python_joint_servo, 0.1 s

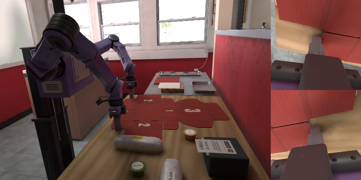R joints 130 35 28 130 -71 -50 86, 366 -185 832, 0 0 -100, 4 -100 0, 0. L joints 135 66 20 135 -78 -70 82, 348 277 834, 0 1 -100, 4 -100 -1, 0. Torso joints 730. Base. Camera 604 -975 1264, -17 94 -29, 99 16 -6
right.servo_j([2.267, 0.605, 0.482, 2.271, -1.236, -0.877, 1.493])
right.gripper.move(0.000)
left.servo_j([2.365, 1.145, 0.353, 2.353, -1.354, -1.224, 1.433])
left.gripper.move(0.000)
torso.move(0.730)
base.move(0.000, 0.000, 0.000)

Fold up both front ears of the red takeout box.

right.servo_j([2.264, 0.606, 0.485, 2.271, -1.237, -0.871, 1.492])
left.servo_j([2.441, 1.143, 0.359, 2.379, -1.269, -1.265, 1.439])
